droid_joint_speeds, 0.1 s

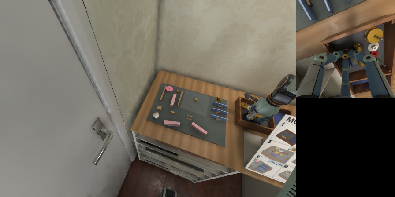R joints 16 42 84 3 47 32, 541 -157 58, 0 0 -100, 65 -76 0, 16, tips 0 -16 147, 13 8 147, -14 7 147. Torso joints 279. Base. Camera 40 236 699, 54 20 -82, 36 -93 0

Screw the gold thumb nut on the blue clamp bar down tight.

[0.00, -0.01, 0.01, 0.00, -0.01, -2.23, 0.85, 0.000, 0.000, 0.000, 0.000, 0.000, 0.000, 0.000, 0.000, 0.000, 0.000, 0.000, 0.000, 0.00]
